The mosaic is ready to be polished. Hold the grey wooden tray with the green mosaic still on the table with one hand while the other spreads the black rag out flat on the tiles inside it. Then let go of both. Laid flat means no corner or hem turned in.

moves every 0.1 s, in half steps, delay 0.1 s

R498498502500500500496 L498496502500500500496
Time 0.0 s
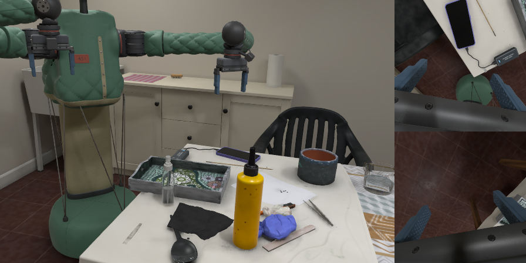C519 R379551539500600500588500547110e255516531 L534569572500600500412500452110e552530697

R506504496504508498500 L493498492500502500500
R517514487508522493493 L490504479500506500492
R526522478511532491500 L486508469498510500500
R530524476513536489497 L485508465498510498495
R530522476511536489500 L486506467498510498500
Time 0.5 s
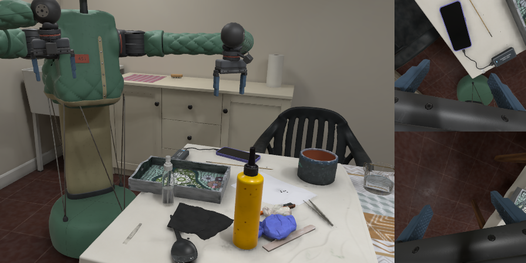C519 R384556535506600507595493529099e256519530 L532571567500600499410500457097e551531692

R528522478511536489496 L484506467500510500496
R530520478511534491500e513518491 L486506469498510500500
R530522478513534491496e514514493 L486506467498510500496
R532522478513534489500e514518493 L486508469498510500500e493504456
R532522476511536489496 L486508467500510500496
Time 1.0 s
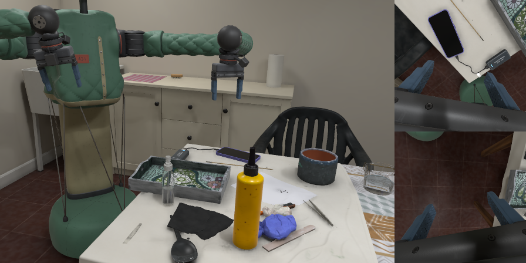C519 R393562528517597514599483498091e258523529 L528574558500600499406499465089e550532683

R532520476511536489500 L486504467498510498500
R530522476513536489496 L486510467498510498496
R530520476513536489500 L486508467498510500500
R532520476511536489496 L486506467498510500496
R532522476511534489500 L486506469498508500500
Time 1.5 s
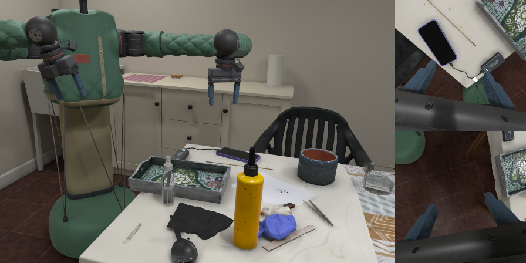C519 R401568522530594517591477465079e259528528 L525576549500600498404499474077e548532675

R532520474511534489497 L484506467498510498496
R530520474511536489500e518520493 L488506467500510498500
R532520474513536489496e516516495 L486508467500510500495
R532522476513536489500 L486508469498510500500
R532524476511534491496 L488512469498510500496e485514457
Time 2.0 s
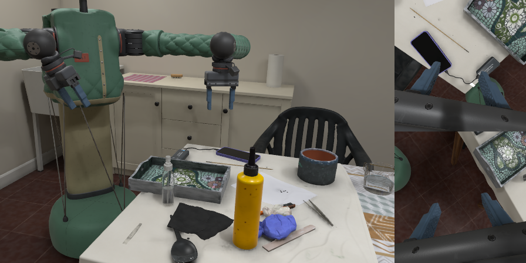C519 R409575515544588516573475436072e261532527 L522580541500600497402500482068e545534667

R534516473511536491500 L487502465498510500500
R530520474511536489496 L486506469498508500496
R530522474511536489500 L486508469498510500500
R530520474511534489496 L486506469498510498496
R532520474513534489500 L488508467498510498500
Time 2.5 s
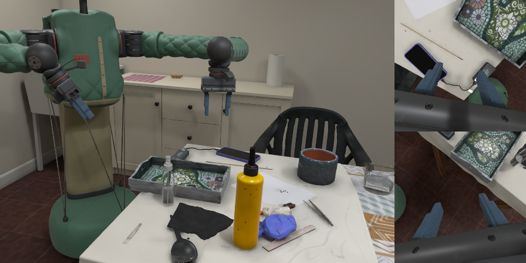C519 R418580507555583509547478415060e263536526 L518581532500600496400499491056e542534659

R532520472513536489497 L486508467498510500496
R530520472511536491500 L488508469498510500500
R530522474511536491496 L486506469498510500496
R530520474511534489500 L488506469498510500500
R530520472511534489496e527514492 L488506469498510500495
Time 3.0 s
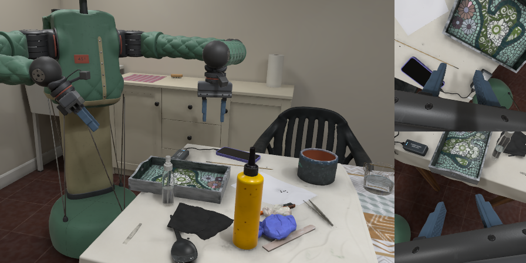C519 R426586499564577500517486402053e267540525 L515584523499600495400499500048e539536651

R530520472511536491500 L486508467498510498500
R530520472511536491495 L488506467498508498496
R534526473511534489500 L486510469500508500500
R542530469511534485496 L488508469500510500496
R554538472509528483500 L488508469498510500500
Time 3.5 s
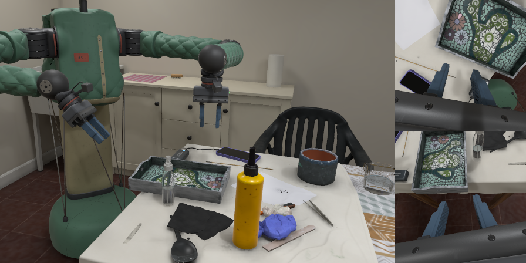C519 R435593491569571487485497401040e273544523 L512587514499600494400500508035e534536642

R562546475503518480496 L488508469498510500496
R569550481498510478500e560558492 L488506469498510500500
R571554485496504476500e564560493 L486506467498510498500e472510452
R551538490495500482500 L490504477498506498500e475506462
R526518498
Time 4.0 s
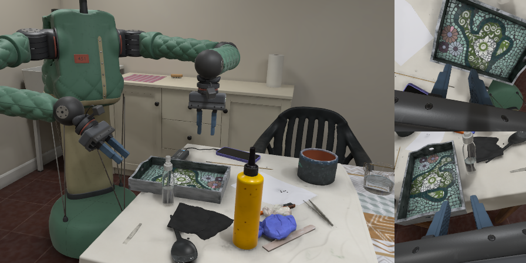C519 R451607486579559482477501403036e284556522 L509590505499600493401500516031e530537635

hold
hold
hold
hold
R502498504
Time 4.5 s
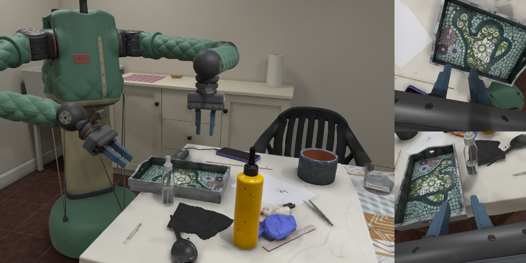C519 R451607485580557481477500403036e284557522 L509590505499600493401501516031e530537635

L500496502
hold
R500494504 L500494504
hold
hold
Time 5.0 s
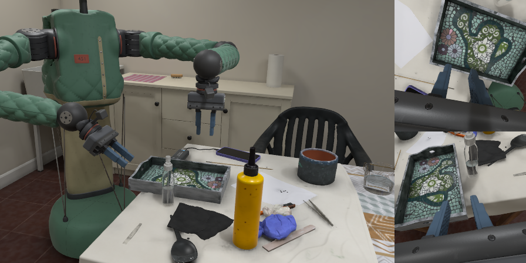C519 R452606486580557481477500403036e285557522 L509589505499600493401501516031e530537635

L500498502
Re512532503
Re509558509
Re509570513
Re513566513
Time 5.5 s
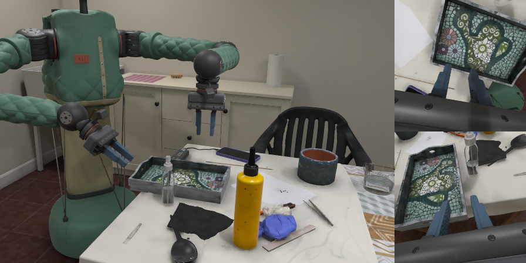C519 R452606486580558481477500403036e284565523 L509590505499600493401500516031e530537635

Re515566515
Re517564515
Re519564517
Re521568519
Re524568520
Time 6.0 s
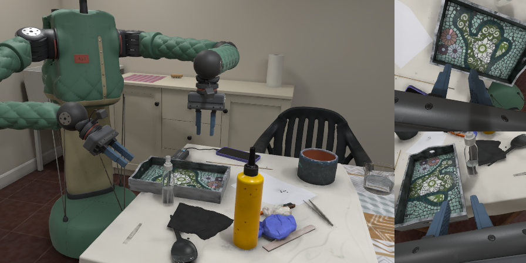C519 R452606486579558481477500403036e285581528 L509590505499600493401500516031e530537635

Re526568522
Re526568524
Re528564524
hold
hold
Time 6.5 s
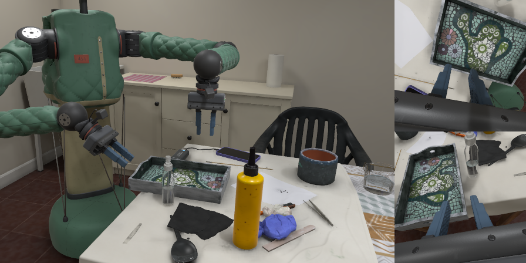C519 R452606486579558481477500403036e288595533 L509590505499600493401500516031e530537635

hold
hold
R510512501 L507510461486500503500
R522526498 L516522421474498504500
R528536498 L521530400468496504500e462540453
R528534494500500500497 L521528398466496504500e460538451
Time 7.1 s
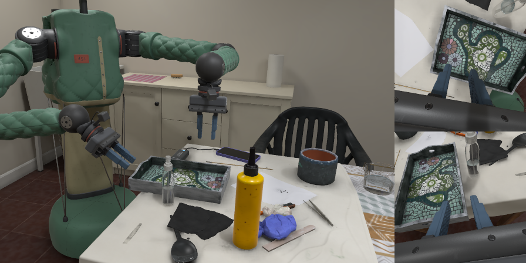C519 R454610485580558481477500403036e292597533 L511593495497598482401500516031e526542631

R526530498500500500497 L519528400466496504500e456542449
R526530498 L513528405466496502500e452548443
R524530498 L510530411470496502500e448544446
R524530498500500500496 L504536421476496502500
R516520501 L497536432480496501500
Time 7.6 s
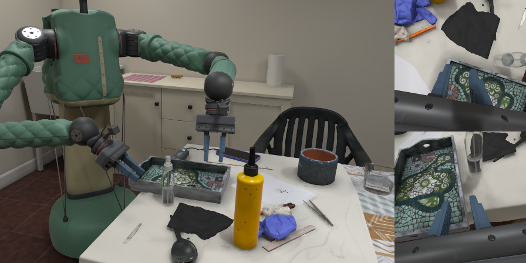C519 R461619484579558481477500403029e299600534 L515601471495590457401500512031e518550621

R506506500500500500496 L492536442484498501500
L490536447488498501500
R498494504500500500496 L486536451490498501500
L484540451490498501500
R500496502498500500496 L489536455490498499500
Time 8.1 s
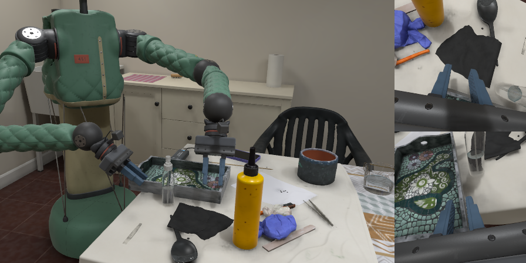C519 R463621484579558482477500403021e299601534 L513612456494585448401500510031e506557611

L492522473
R500498504500500500496 L495506492496498500500
R500498504
R500498504500500500497 L500494506
hold
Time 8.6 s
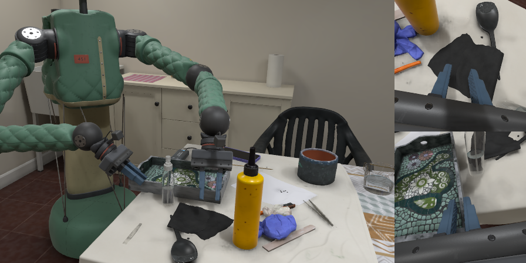C519 R463621484579558481477500403010e299601535 L511616450495583444400500509031e503560608

R500498504500500500497 L500494504
hold
hold
L496512498
R502498504500498500497 L492528495
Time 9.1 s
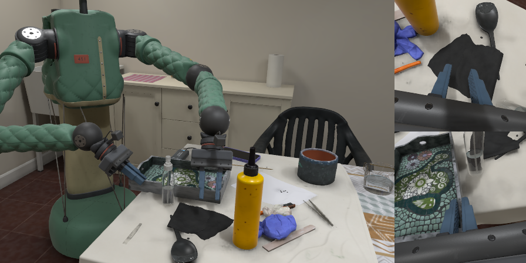C519 R462621484579558480476500403007e299601535 L511616450495583444400500509031e502560608

L487538493
R500498504 L492534495
L496528498
L496518502
L498510504
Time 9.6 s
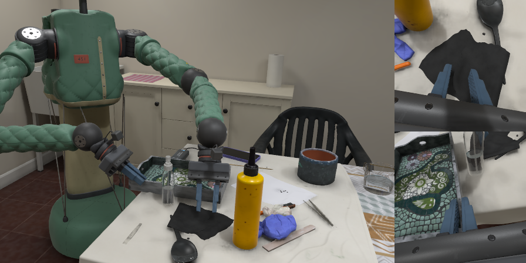C519 R463621483579558481476500403007e299601535 L510626448495583444400500509031e497564605

L500510506
L500506506
hold
hold
hold
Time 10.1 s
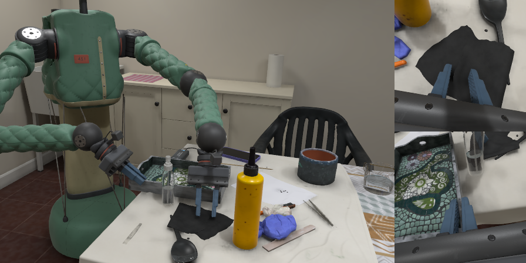C519 R463621484579558481476500403007e299601535 L509628448495583444400500509031e496566605

L500500504
L500504504
hold
hold
L498500504e466498474
L498498504500500498490
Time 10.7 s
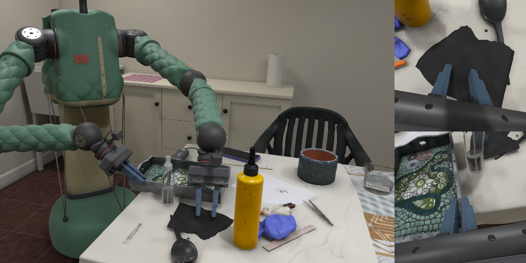C519 R462621484579558481476500403007e300601535 L509628448495583444400500509031e496565605

L500496504500500498490
L500496504500500500490
L500496504500500500490
L498496506500500500490
L500496506500500498490
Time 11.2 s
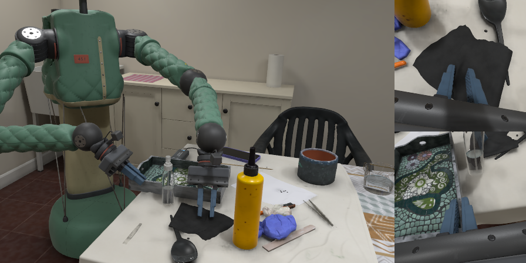C519 R462621484579558481476500403007e299601535 L509628448495583444400500509013e497565605

L500496504500500500494
hold
L500496504500500500497
L500496506
hold
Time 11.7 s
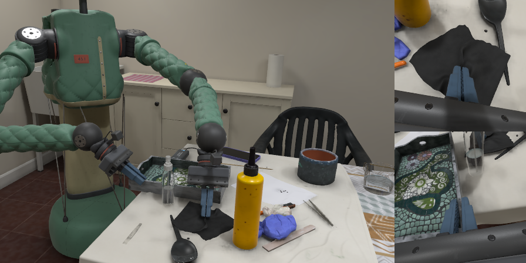C519 R462621484579558481476500403007e299601535 L509628448495583444400500509002e496565605

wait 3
L498494504
L496476506
L492456507
L490436507
R502496504 L484432505500500500500
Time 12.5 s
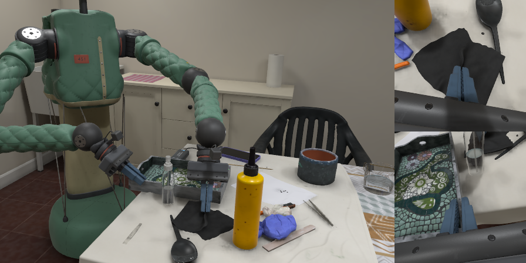C519 R462621484579558481476500403007e299601535 L508621448495583444400500509002e499562606

L484426505
L482418503e487466483
L480414505
R500498504 L480412505
L489408509
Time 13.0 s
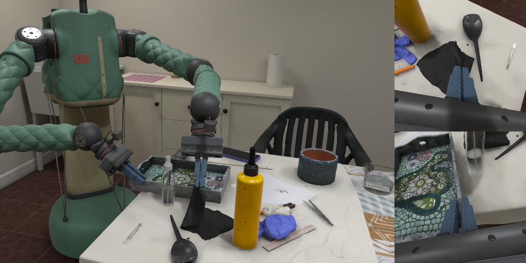C519 R463621484579558481476500403007e300601535 L504602449495583444400500509002e503552608

L495402512
L507396518e497456492
L512398521500502500500e497456492
Re516508503 L522398524e498458496
L528402526500504500500e498468496
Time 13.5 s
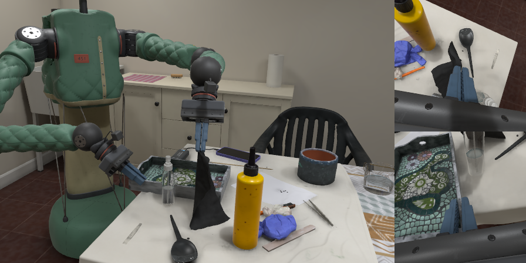C519 R463621484579558481476500403007e300601535 L505577452495583444400501510002e509540611

L536404529500504500500e502464500
L537410533500506500500
L536426552500506500500
L529450568500508500500
L522476581500508502500
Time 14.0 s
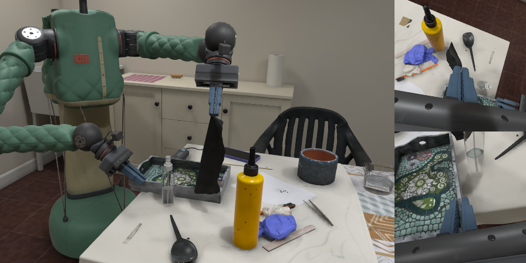C519 R463622484580557481476500403007e300602535 L514558463493583444401501515002e518532620

L514494585500508502500
R502496504 L510506583500506500500e544522555
L508506584500508500500e542518559
R500496504 L506506584500508500500
L508506580500508502500
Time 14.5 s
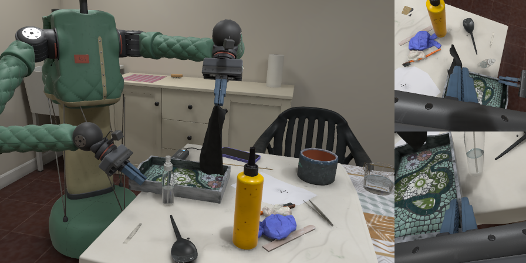C519 R463621484579558481476500403007e300602535 L517559484489583445402501521002e532535639

L506504552
L502502522
hold
L496498500502500498500
hold
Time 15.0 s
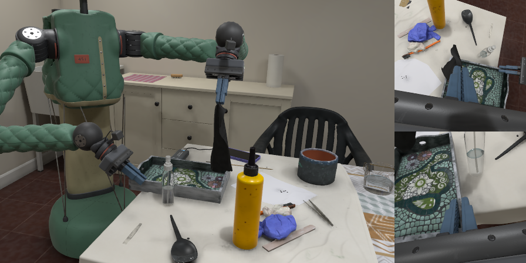C519 R463621484579558481476500403007e300602535 L518560490487583445403500523002e536537645

hold
hold
R500498504 L498496502
L496496502
L496494502
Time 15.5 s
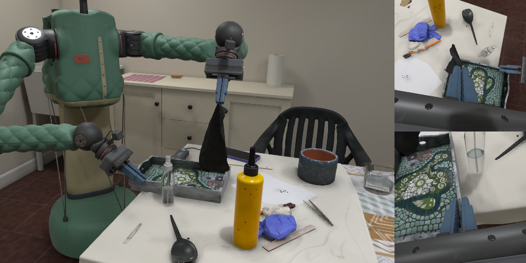C519 R463621484579558481476500403007e300602535 L518560490488583446403500523002e536537645

L496494502
hold
hold
hold
hold
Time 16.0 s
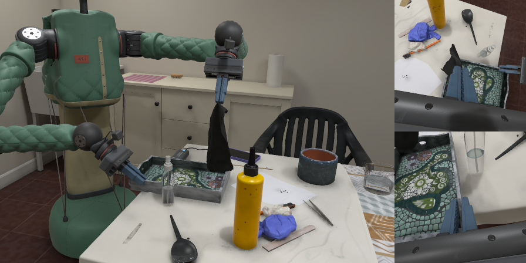C519 R463621484579558481476500403007e300602535 L518559490488583446403500523002e536537645

hold
hold
hold
hold
hold
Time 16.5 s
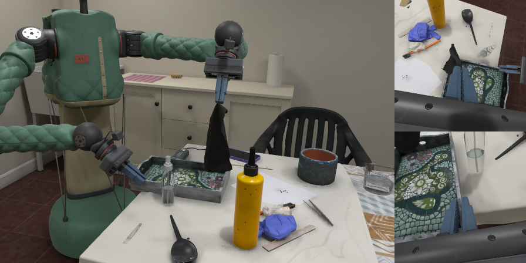C519 R463621484579558481476500403007e300602535 L518559490488583446403500523002e536537645

hold
hold
hold
hold
hold
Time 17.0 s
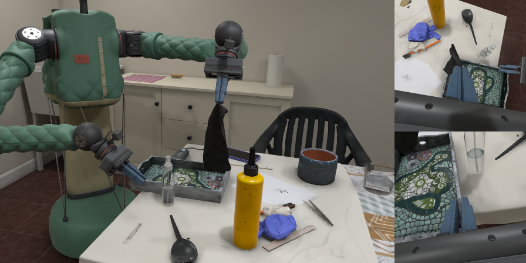C519 R463621484579558481476500403007e300602535 L518559490488583446403500523002e536537645

hold
hold
hold
hold
hold
